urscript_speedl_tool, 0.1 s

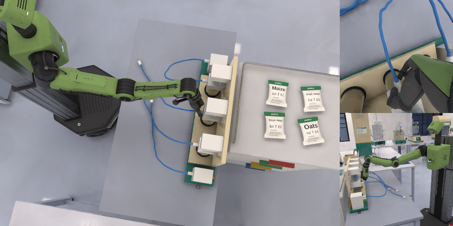R 139 1364 313, 47 59 -66, -8 77 63, 12, tips 20 28 106, 17 67 107, 6 44 65, -10 42 58. Base. Camera 1533, -1 97 22, 100 1 0

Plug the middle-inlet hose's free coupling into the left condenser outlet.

speedl(in_tool([0.000, 0.000, 0.000, 0.00, 0.00, 0.00]), a=5)
rq_move(217)
set_thumb([0.000, 0.000, 0.000])
set_index([0.007, -0.013, 0.001])
set_middle([0.000, 0.004, 0.016])
set_ring([0.000, -0.006, 0.030])
set_base([0.000, 0.000, 0.00])
